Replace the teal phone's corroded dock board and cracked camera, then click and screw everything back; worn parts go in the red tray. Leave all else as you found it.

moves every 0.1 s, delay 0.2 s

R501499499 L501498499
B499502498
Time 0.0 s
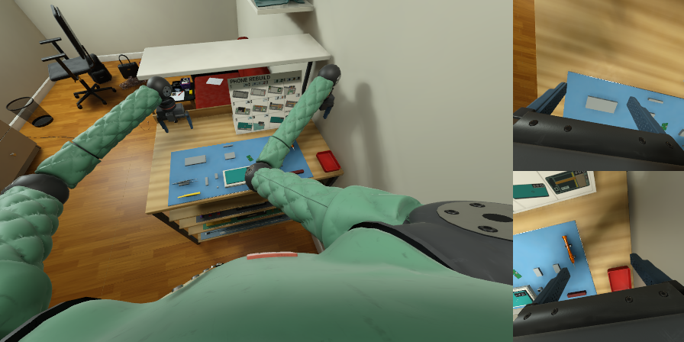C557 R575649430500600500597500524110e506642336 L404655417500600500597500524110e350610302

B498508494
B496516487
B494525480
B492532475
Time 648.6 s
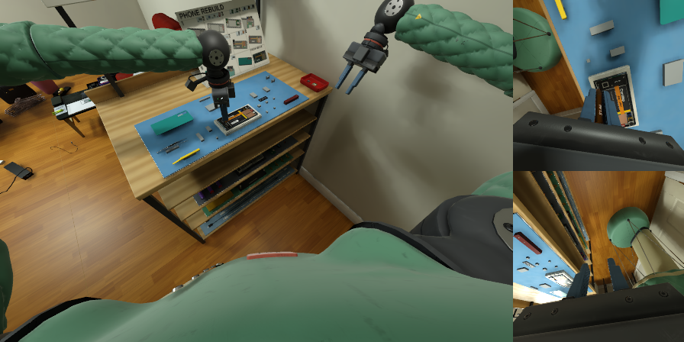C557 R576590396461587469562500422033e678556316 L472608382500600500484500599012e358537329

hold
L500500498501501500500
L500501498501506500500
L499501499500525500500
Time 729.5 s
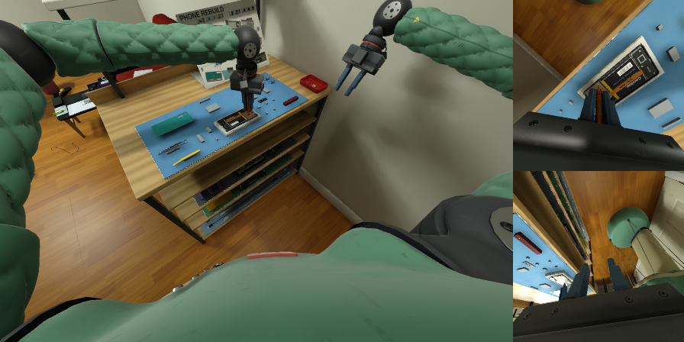C557 R576592396461587469562500422033e677557316 L492610399500600500408500538012e379540343

L499501499500525500500
L499501499500512500500
hold
hold
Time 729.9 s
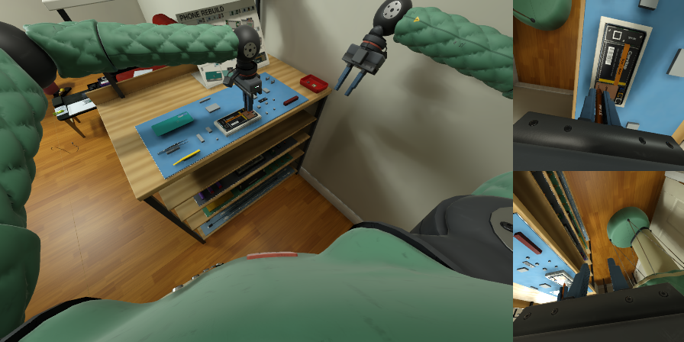C557 R576591396461587469562500422033e677557316 L493610399500600500444500583012e379541343

L499495499
L499490499500499500500
L502487500500497500500
L506488503500493500500
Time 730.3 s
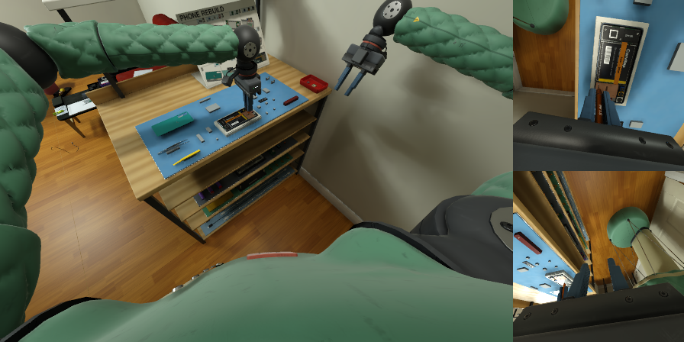C557 R576591396461587469562500422033e677557316 L493610399500600500447500585012e379541343

L513491508500485500500e519498509
L520496513500477500500e526500512
L526499518501470500500e534502515
L530499521501465500500e540501516
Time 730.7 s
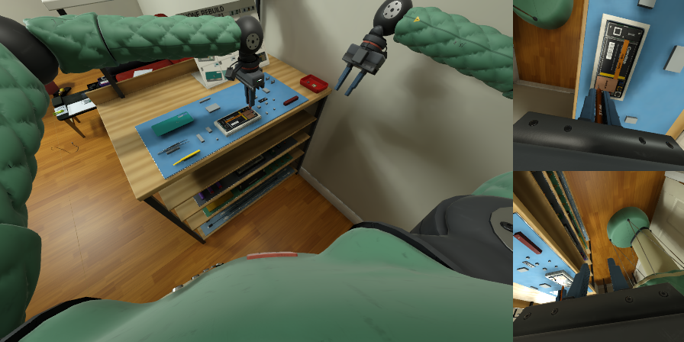C557 R576591396461587469562500422033e678557316 L496606401500600500437500578012e383539345

L530498522500464500500e541502515
L530498521500464500500e542503514
L530498521501464500500e543503513
L531498521501463500500e544505512
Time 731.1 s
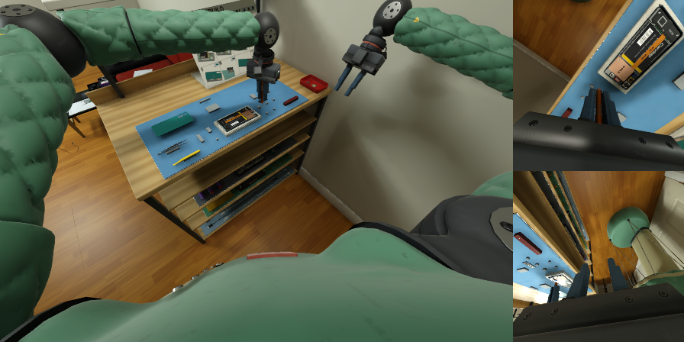C557 R576592396461587469562499422033e677557316 L508606410500600499408500538012e397538350

L531498522501463500500e546505511
L531498522501464500500e546505509
L531498522501463500500e548507508
L530498521501464500500e548506506
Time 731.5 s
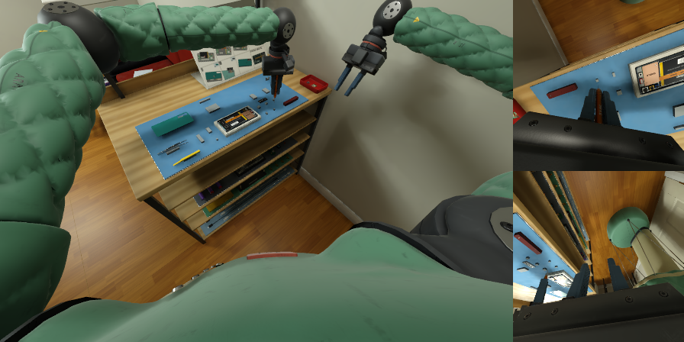C557 R575592396461587469562500422033e677557316 L521606420500600499401500484012e413538355

L531498521501464500500e552506505
L530498521501464500500e554508504
L526498518501468500500e549510502
L523498515501473500500e545511500
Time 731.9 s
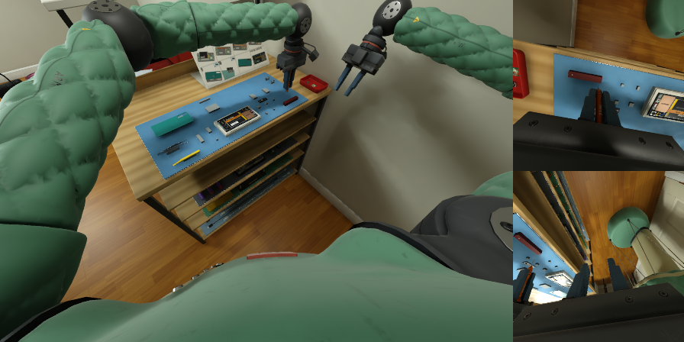C557 R575592396461587469562499422033e677557316 L535606430500600500424500435012e431538357

L516500511501480500500e537510499
L511503507500486500500e532511499
L506507504500492500500e523512498
L502511500
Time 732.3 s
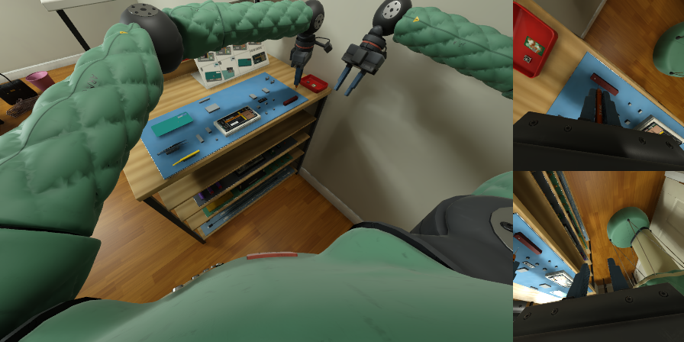C557 R575591396461587469562500422033e677557316 L545606437499600500457500410012e446539357

L500509499
L499505499
hold
hold
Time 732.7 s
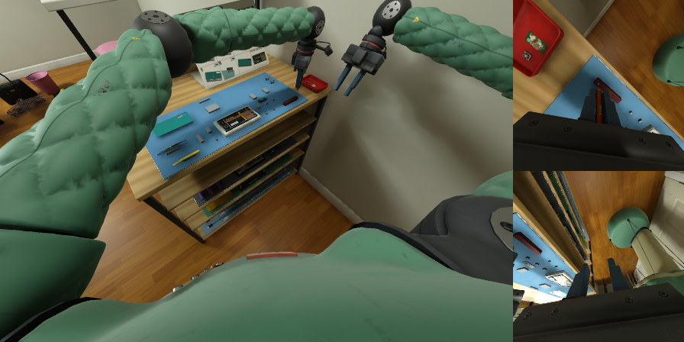C557 R575592396461587469562499422033e677557316 L547610439500600500463499407012e449542357

hold
hold
hold
L499498498
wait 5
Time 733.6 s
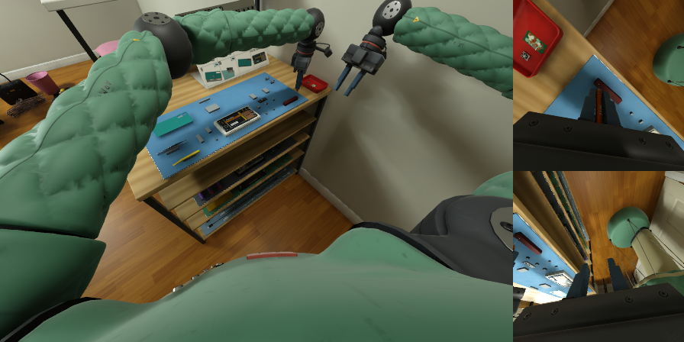C557 R575592396461587469562500422033e677557316 L547611439499600500463499407012e449542357

L499499499
L499500499
L499501498
L499501498
L499501498
hold
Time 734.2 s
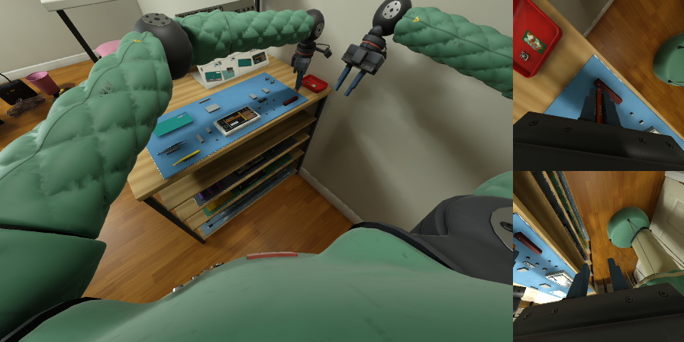C557 R575592396461587469562500422033e677557316 L547612438499600500463499407012e449542357

hold
L499498499
L499497499
L499495498
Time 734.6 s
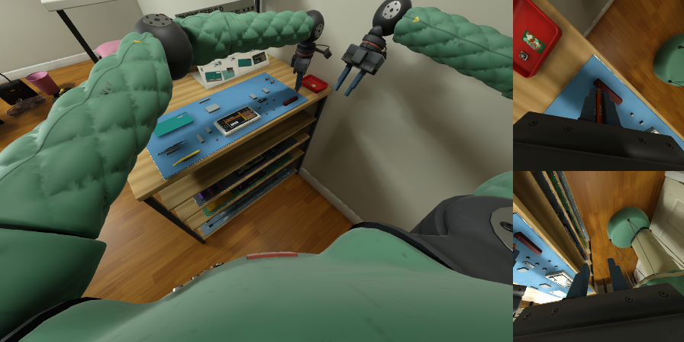C557 R575592396461587469562500422033e677557316 L547612439499600500463500407012e449543357

L499495498
L499496499
hold
hold
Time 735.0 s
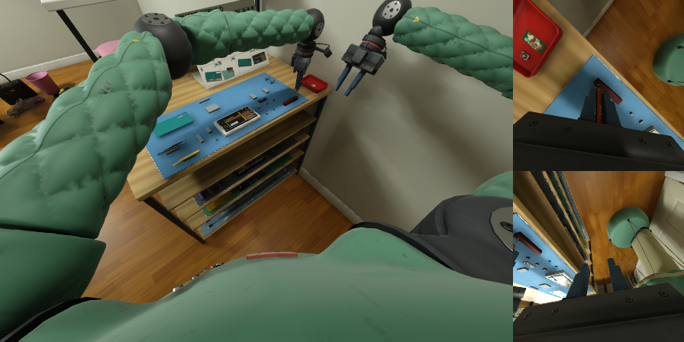C557 R575592396461587469562500422033e677557316 L547611438499600500463499407012e449542357

hold
hold
hold
hold
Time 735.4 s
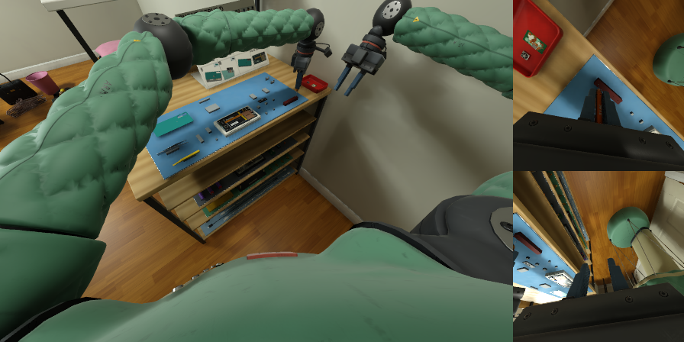C557 R575592396461587469562500422033e677557316 L547611439499600500463499407012e449542357

L499495498
L499492498
L499490498
L499490499
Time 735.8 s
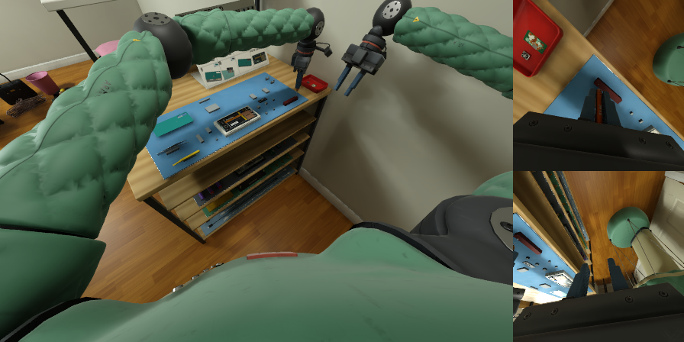C557 R575592396461587469562500422033e677557316 L547610438499600500463499407012e449542357

L500492499
hold
hold
hold
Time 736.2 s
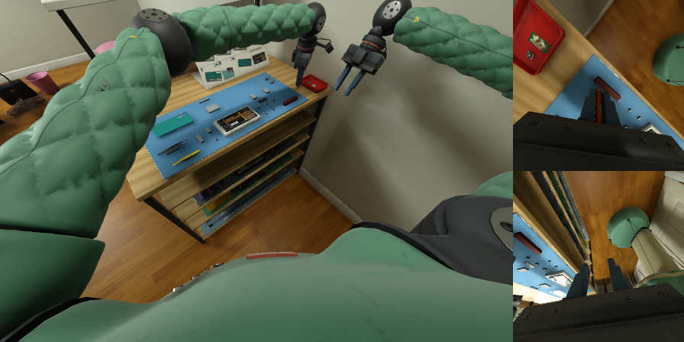C557 R575592396461587469562500422033e677557316 L547608439499600500463499407012e449541357

hold
hold
hold
L498494498500499499500
L498490498500497499500
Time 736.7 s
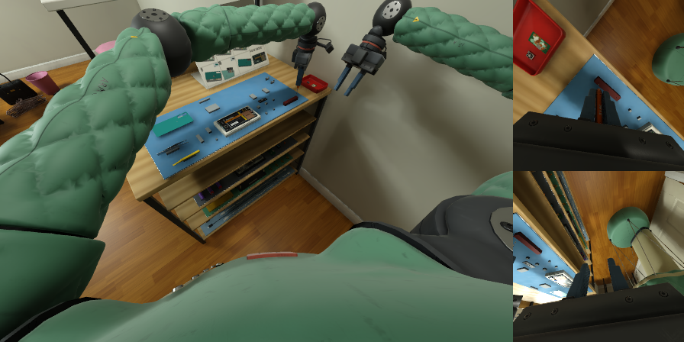C557 R575592396461587469562500422033e677557316 L547608439499600500463499407012e449541357

L494491496500492500500e507499500
L491496494500485500500e500499499
L485497492501476500500
L481498490500468500500
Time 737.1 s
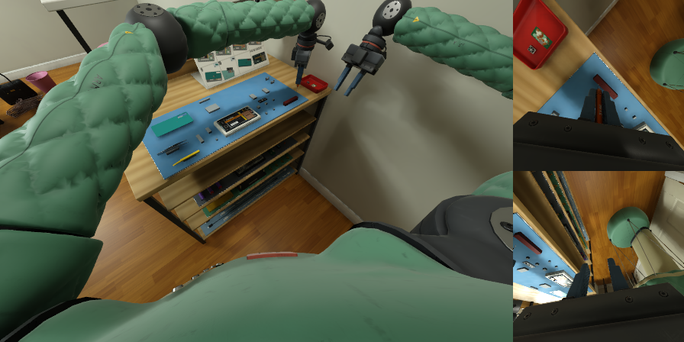C557 R575592396461587469562500422033e677557316 L545605438500600500471500404012e447539357

L477498488500463500500e483498500
L477499487499462500500e485497500
L478498488499461500500e485498499
L478499488500460500500e484499499
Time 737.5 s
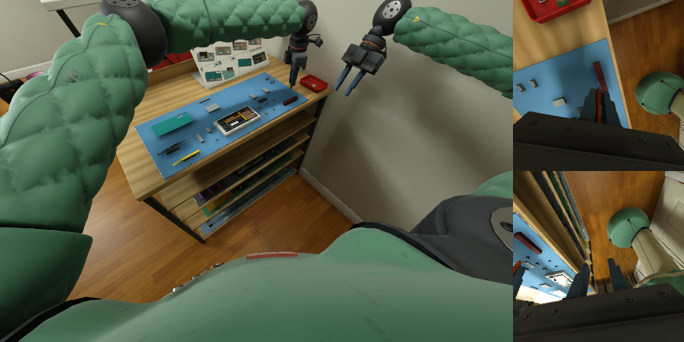C557 R575592396461587469562500422033e677557316 L537605434500600501520501402012e437536357

L478498488500461500500e485498499
L477498487500460500500e484496498
L477498487500460500500e485497498
L478498487499461500500e485497497
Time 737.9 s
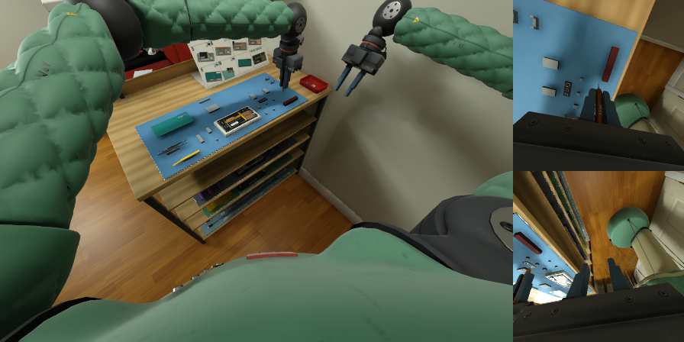C557 R575592396461587469562500422033e677557316 L528606429500600500571500430012e426531356

L478498488499461500500e486497497
L478498488500461500500e486496497
L477499487500461500500e485495496
L478499487500461500500e487494496
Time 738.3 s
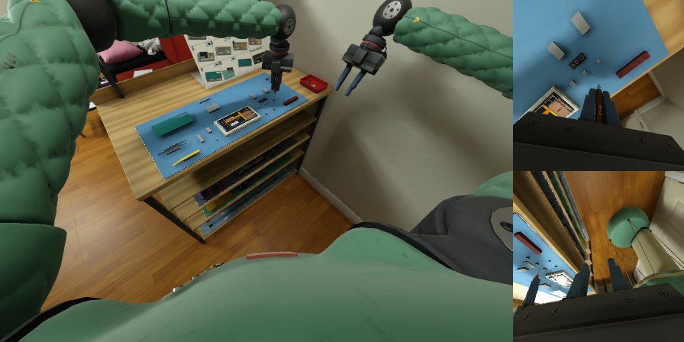C557 R575592396461587469562500422033e677557316 L519605424500600500598500482012e417527354

L478498488500461499500e487494496
L477498488500461500500e486494495
L477498488500460500500e487494495
L478499488500460500500e488493495
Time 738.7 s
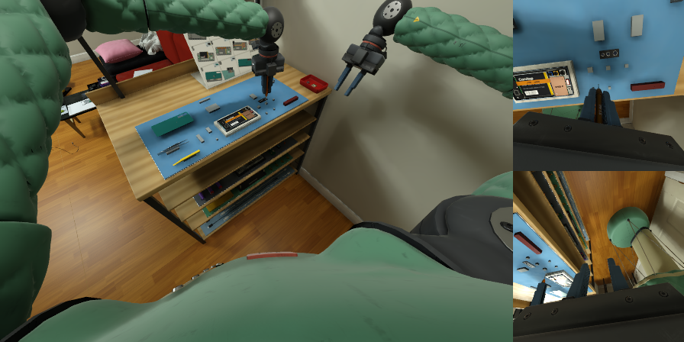C557 R575591396461587469562500422033e677557316 L509606419500600500592500539012e407521350

L478499488500462500500e489493495
L478498488500462500500e489492494
L479499488499463500500e490493494
L480497489500465500500e492493495
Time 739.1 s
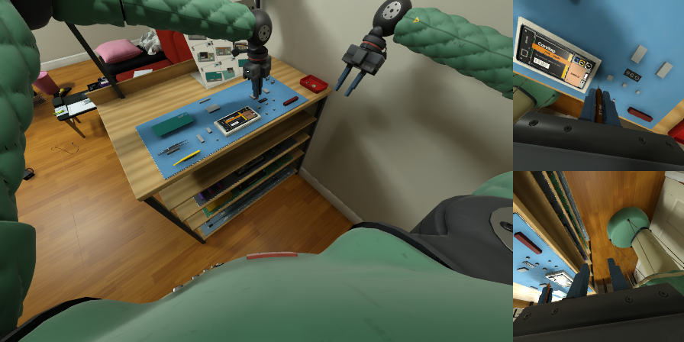C557 R576592396461587469562500422033e677557316 L500606414500600500555500584012e399515347

L484498490500472500500e494497497
L488499493500478500500e497498498
L492502495500486500500
L495505497500492500500
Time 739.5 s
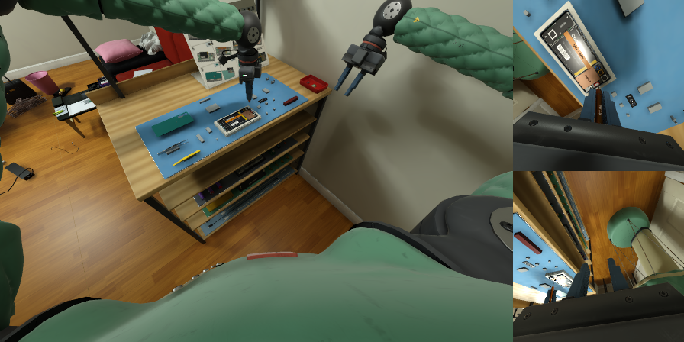C557 R576592396461587469562500422033e677557316 L493606410500600500510500599012e393510343

L498506498
L499505498
hold
hold
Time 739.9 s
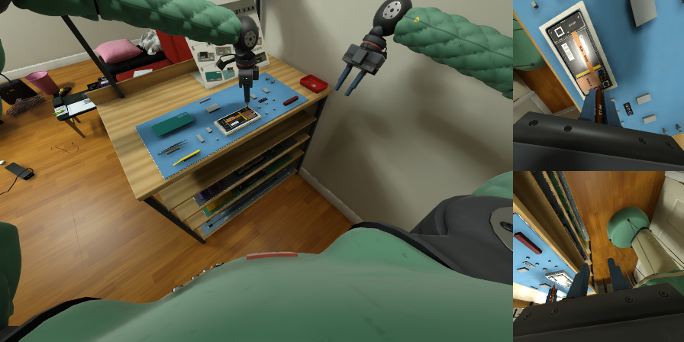C557 R576591396461587469562500422033e677557316 L491608410500600500499500600012e392509342

hold
hold
hold
hold
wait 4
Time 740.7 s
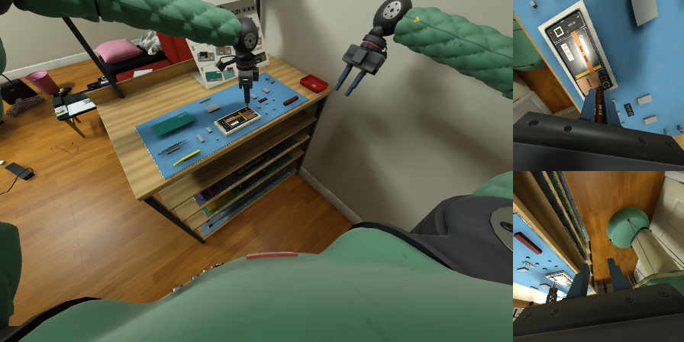C557 R576591396461587469562500422033e677557316 L491609410500600500499500600012e392510342

L499500499500499500500
L500501499500496500500
L500500499500487500500
L499499499500480500500e509499503
L499498499500479500500
L500498499500483500500
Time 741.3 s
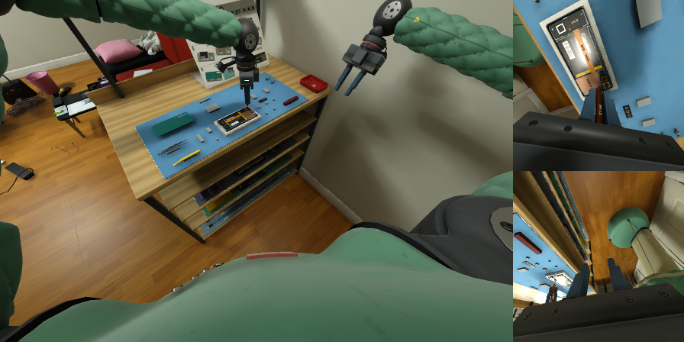C557 R576591396461587469562500422033e677557316 L491609410500600500490500600012e393510342

L500498499501491500500
hold
hold
L499500498
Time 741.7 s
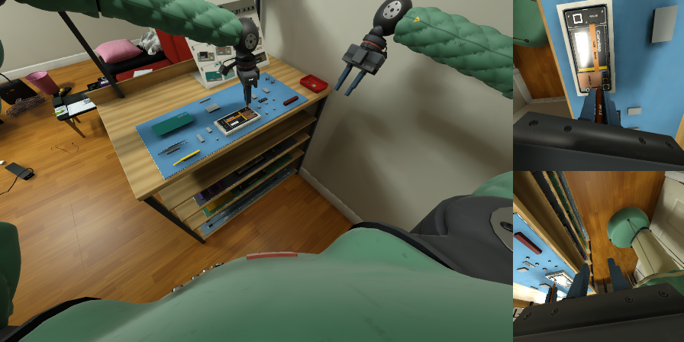C557 R576591396461587469562500422033e677557316 L491609410500600500467500594012e394507342

L499501498500505500500
L499501499500524500500e501515506
L499501499499544500500
L499501499499555500500e497524507
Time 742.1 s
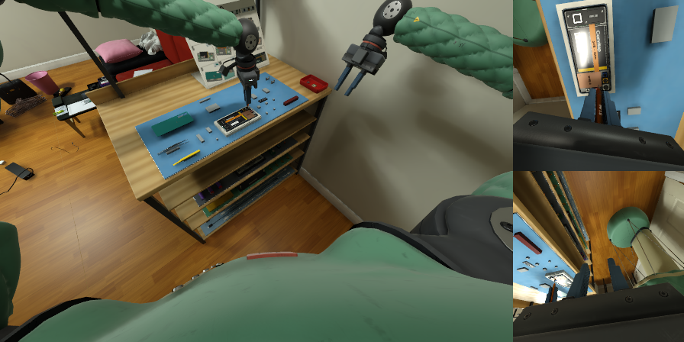C557 R576591396461587469562500422033e677557316 L491610410500600500470499595012e394507342

L499501499500556500500
L499501499500556500500e499522506
L499501498500555500500
L499501499500556500500e500519505
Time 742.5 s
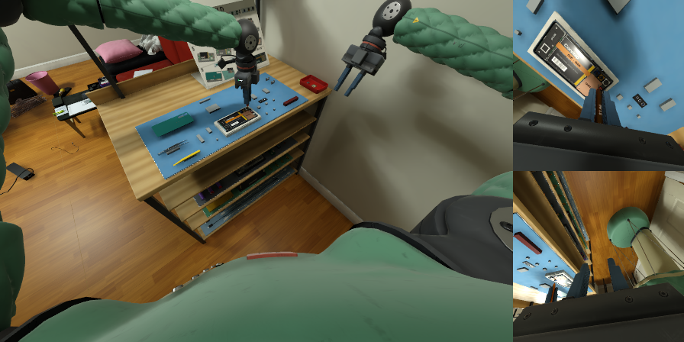C557 R576592396461587469562500422033e677557316 L491610410500600500541500591012e391514343

L499501499500556500500
L499501499500556500500e501518505
L499501499500557500500
L499501499500556501500e502518505
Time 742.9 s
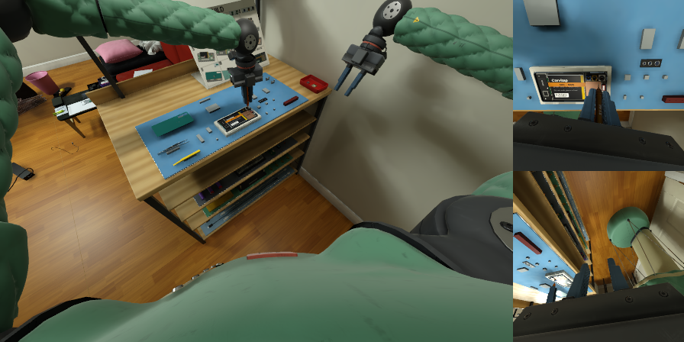C557 R576592396461587469562500422033e677557316 L491610410500600500595500532012e388520344

L499501499500556501500e504515505
L499501499500555500500
L499501499500555500500e502516504
L499500499500557500500
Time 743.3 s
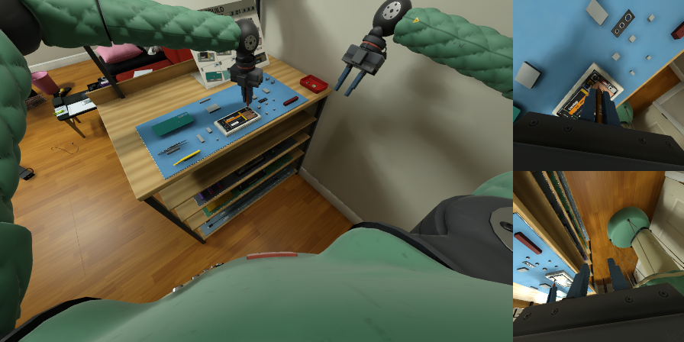C557 R576592396461587469562500422033e677557316 L491610410499600500587501451012e387525344

L499501499500556500500e503515504
L499501499500555500500
L499500499501555500500e502513503
L499500499501556500500e503510503
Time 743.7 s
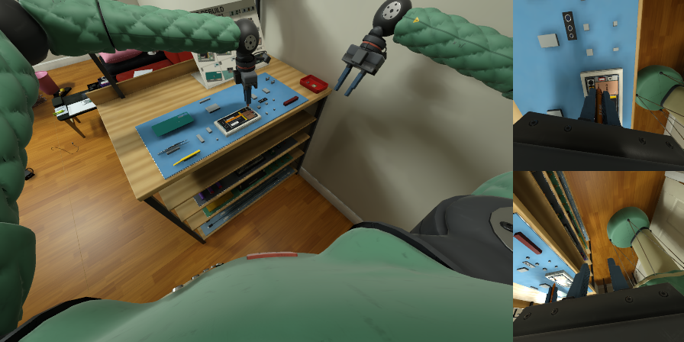C557 R576592396461587469562500422033e677557316 L491610410500600500523500403012e385529345

L499501499500557500500
L500501499500556500500e505512504
L500500499500555500500
L500500499500556500500e504510503
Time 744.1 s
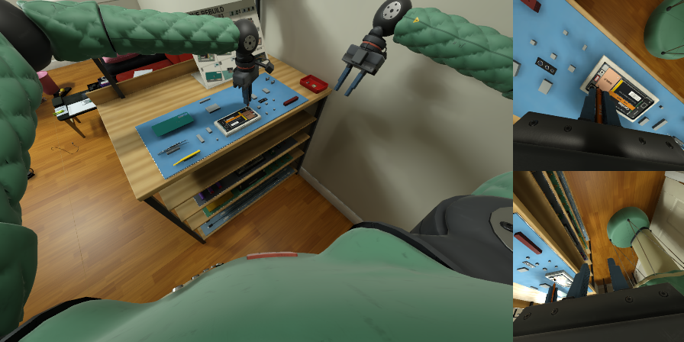C557 R576592396461587469562500422033e677557316 L491610410500600500444500417012e384533345

L499500498501557500500
L499500498501556500500e503512503
L499500498500556500500
L500499499500556500500e506510504
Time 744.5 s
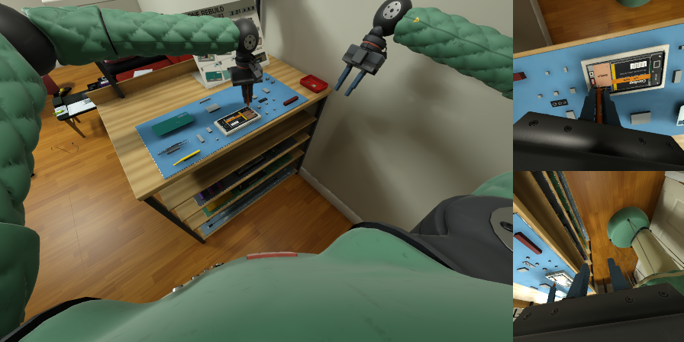C557 R576592396461587469562500422033e677557316 L491610410500600500401500485012e384535345

L500499499500553500500
L499499498500539500500
L499499498500524500500e505507503
L499499499500511500500
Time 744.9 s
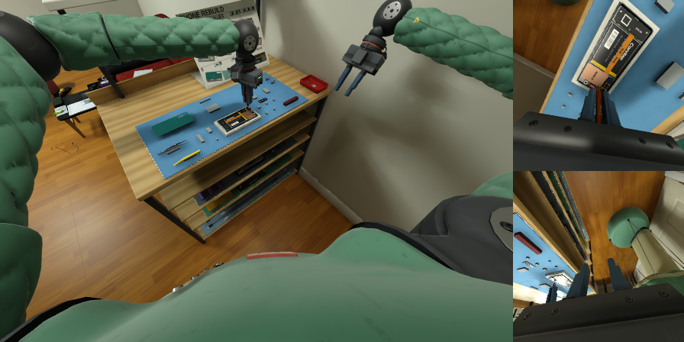C557 R576592396461587469562500422033e677557316 L492610410500600500421500562012e383538345

hold
hold
L500498499500496500500
L500497499500489500500
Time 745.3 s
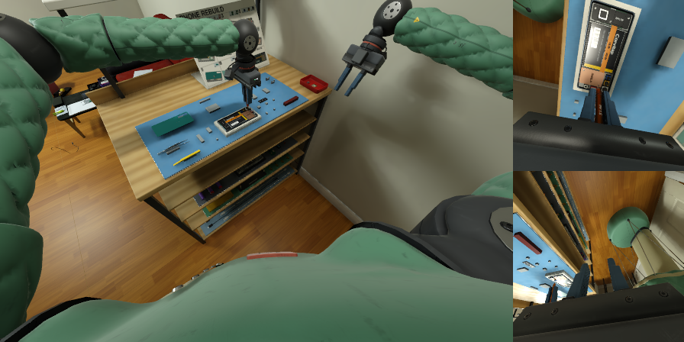C557 R576592396461587469562500422033e677557316 L491610410500600500437500578012e383539345

L499496499500472500500e507498503
L499497498500455500500e506495502
L500498498501447500500
L499498499501445500500e506500503
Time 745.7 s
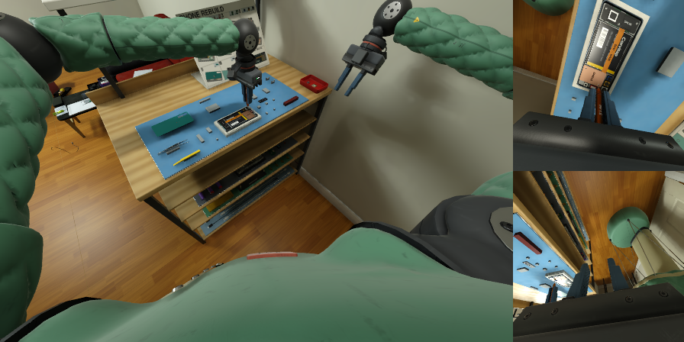C557 R576592396461587469562499422033e677557316 L491610410500600500422500563012e383538345

L499498499500445500500
L499498499500447500500e507498503
L500499499500445500500
L500498499500446500500e508497503
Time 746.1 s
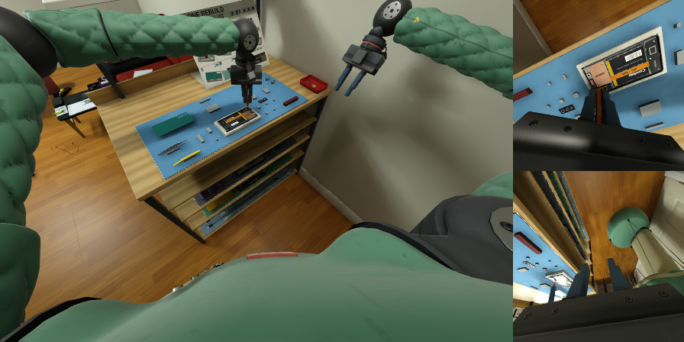C557 R576592396461587469562500422033e677557316 L491610410500600500401500488012e384536345

L499499499500446500500
L499498499501445500500e506496502
L499498498500446500500e506496502
L499498498500446499500e508496503
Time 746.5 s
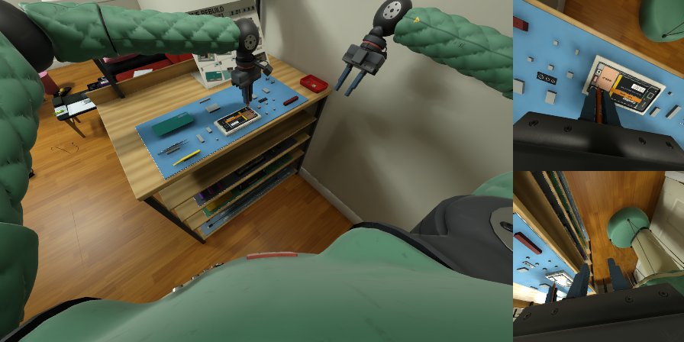C557 R576592396461587469562500422033e677557316 L491610410499600500442500419012e385533345

L499499499500446500500
L499498499500446500500e508496503
L500498499500445500500
L499498499500446500500e509495503
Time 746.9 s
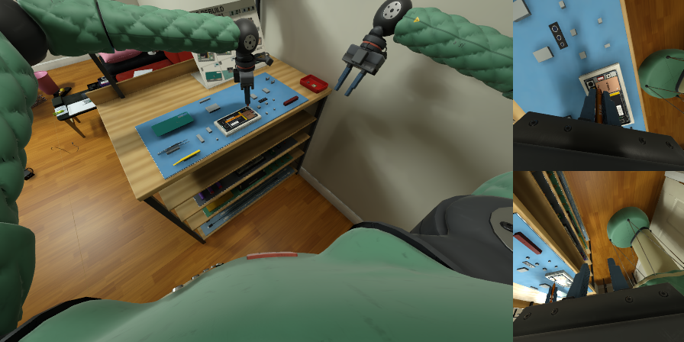C557 R576591396461587469562500422033e677557316 L491610410500600500519500402012e385529344

L499499498500445500500
L499497499501446500500e508494502
L499498499501446500500
L499498499500445499500e508494502
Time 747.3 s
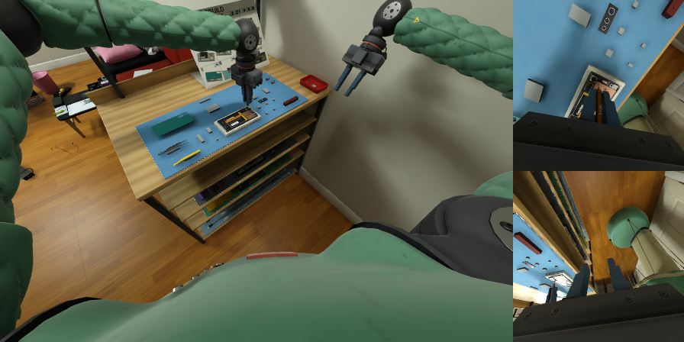C557 R576592396461587469562500422033e677557316 L491610410499600500585500448012e387525344

L500499498500445499500
L500498498500445500500e510492502
L500499498500446500500
L499498499500445500500e511491502
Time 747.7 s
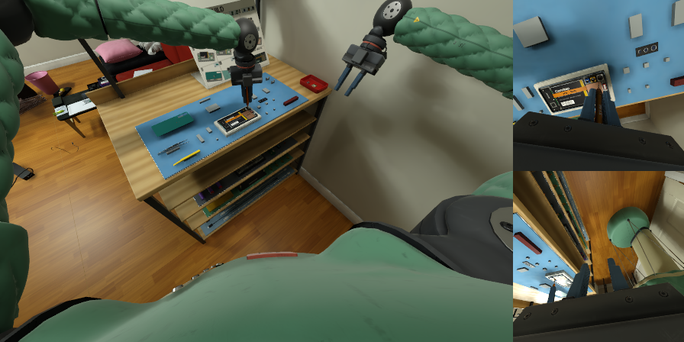C557 R576592396461587469562500422033e677557316 L491610410500600500596500527012e388520344

L499498499500445500500
L499498499501445500500e512490502
L499498499501445500500
L499498499500449500500e513490502
